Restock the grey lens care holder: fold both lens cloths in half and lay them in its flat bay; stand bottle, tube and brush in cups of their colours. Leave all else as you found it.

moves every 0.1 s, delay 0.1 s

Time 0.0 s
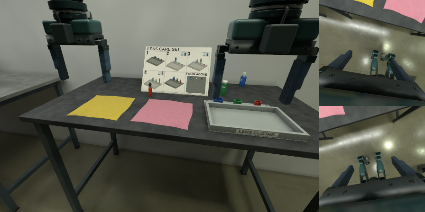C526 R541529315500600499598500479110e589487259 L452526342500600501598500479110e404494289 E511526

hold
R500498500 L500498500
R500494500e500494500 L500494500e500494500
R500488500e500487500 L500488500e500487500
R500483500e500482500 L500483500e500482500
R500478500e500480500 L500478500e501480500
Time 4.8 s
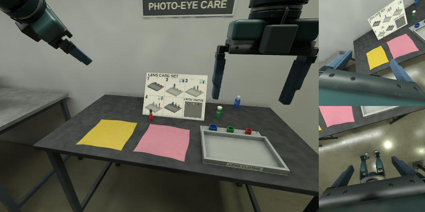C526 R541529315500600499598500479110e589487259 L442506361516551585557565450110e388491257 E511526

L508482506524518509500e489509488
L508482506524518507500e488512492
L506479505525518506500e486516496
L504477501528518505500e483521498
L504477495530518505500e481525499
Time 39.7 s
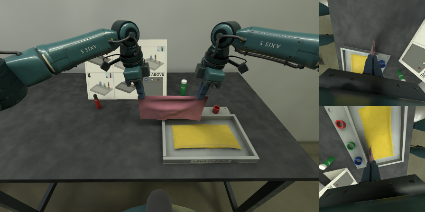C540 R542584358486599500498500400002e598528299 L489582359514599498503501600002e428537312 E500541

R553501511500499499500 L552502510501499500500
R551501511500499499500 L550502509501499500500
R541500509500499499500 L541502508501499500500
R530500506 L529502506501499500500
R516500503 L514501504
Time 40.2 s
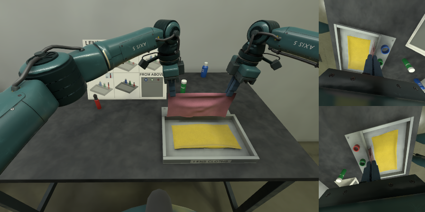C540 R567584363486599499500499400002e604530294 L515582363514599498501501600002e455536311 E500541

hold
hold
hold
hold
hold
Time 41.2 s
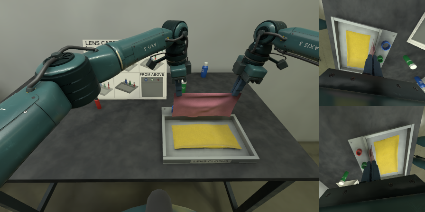C540 R570587363486599500500500400002e605532294 L517585364514599499500501600002e457538311 E500541

R500531486507499500500 L498532488508500500500
R500528479511500500500 L499529480511500500500
R500523476514500500500 L499524476514500500500
R500521474515500500500 L499522474515500501500
R500520474514500500500e524505467 L499521474514500500500
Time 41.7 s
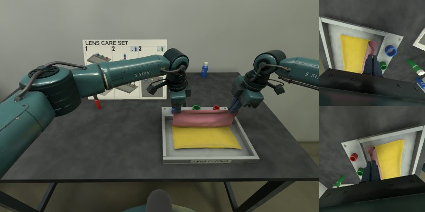C540 R570602354487598518500518402002e618538280 L517600355514597518500481598002e441544313 E500541

R500519476514500501500e519506471 L499520477513500500500
R499518479513500501500e516506473 L498519479513500500500
R500517481512500501500 L499518481513500500500
R500516483513500500500 L499518483512500500500
R500516483513500500500 L499517484512500501500
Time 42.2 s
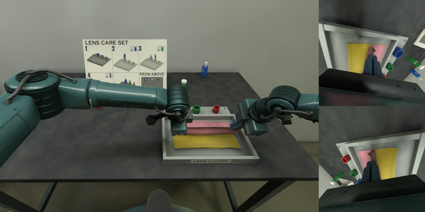C540 R570612342486590541500542409002e626541265 L517610343514589542500457590002e436546313 E500541

R499516483512500501500 L499517484512500501500
R499514486510500501500 L500514486510500500500
R499511489508500500500 L499511489508500500500
R499506493 L499506494
hold
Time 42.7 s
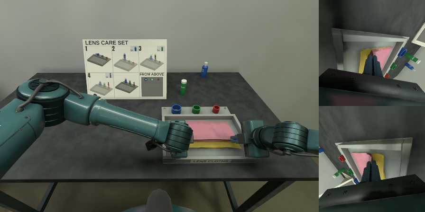C540 R570619335487581557501558419002e629545258 L517617336514580558500441581002e438551312 E500541

L500501499
hold
R500500500501500500500 L500500500
R500500500501500500512 L500500500500500500512
hold
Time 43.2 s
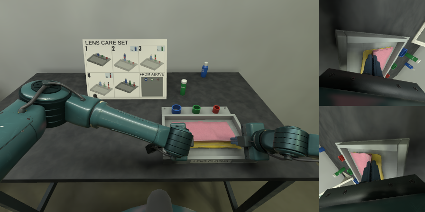C540 R570619335486580558501559419002e629545258 L517617336514580558500441581002e438551312 E500541

hold
hold
hold
hold
hold
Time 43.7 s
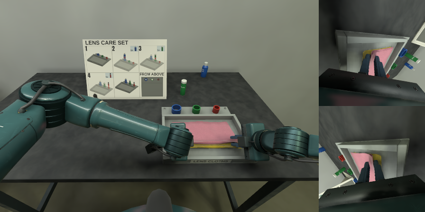C540 R570619335487580558500559419014e629545258 L517617336514580558500441581014e438551312 E500541

hold
R501490495500500501504 L498489495500500500503
R504480491500500500509 L496479492500500501508
R510477497500498496500 L491477497501503504500
R515481507499495492506 L485481505500507507503
R519486517499492489500 L479487515499510510500
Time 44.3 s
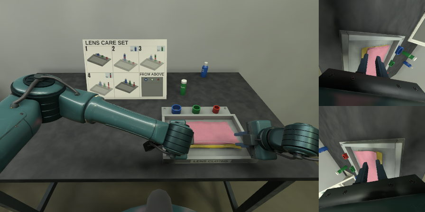C540 R573611334488581558505559419028e630543253 L514609334513580558505441580025e434544313 E500541

R523491524499491486506 L476492522500512512504
R524492527499490485500 L474494525500514512500
R523493527499490485505 L474495525500514512503
R524493527499490485500 L473495525500513513500
R524492528500490484506e495493517 L474494525500513513504
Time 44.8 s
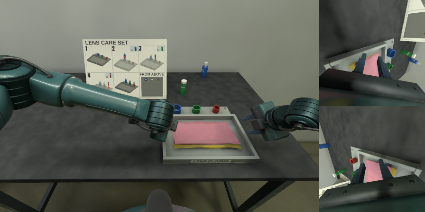C540 R585606347499584554534551421040e629541259 L501605346508583556537446575032e425535311 E500541

R524492527500491484500 L474494525499513513500
R524492527499490485506 L473494526500513513504
R524493527499490485500 L473494525500513512500
R524491528500490485505 L474494525500514512503
R523492527500490485500 L474494525500513513500
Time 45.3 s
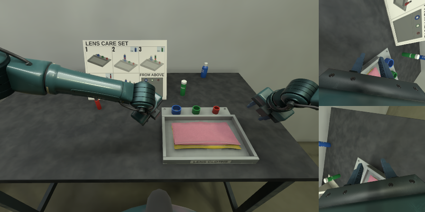C540 R599603362513583554561536430057e625539268 L486602361502584554566458563043e418529309 E500541

R523492527499491485506 L474494525500513513504
R524492528499491484500 L474494526500513513500
R523491528500490485505 L474494525500513513503
R523491527500490485500e489495517 L474494525500514513500
R522492525499491486503e489494516 L474493525500514513504e498495498
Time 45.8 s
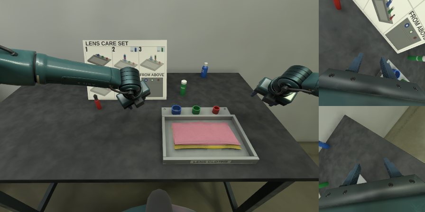C540 R612599377525579556581515443068e620537278 L472599375495583555587478543050e415526307 E500541

R518493522500492488500 L474493525500513512500e499496499
R513495516500494491500 L475494524500512512500e499497499
R507498508 L479495519500510510500
L485496515500508508500
R500500500 L492498508
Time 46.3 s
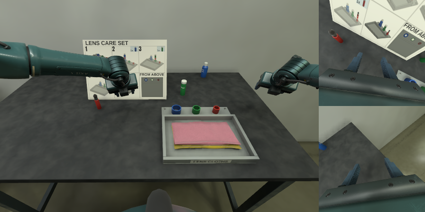C540 R619595385531575559588500452071e616536282 L459595387489582556597497522054e415525307 E500541

L498500502500501501500
L500500500
R500500499500500499500
hold
R500500500
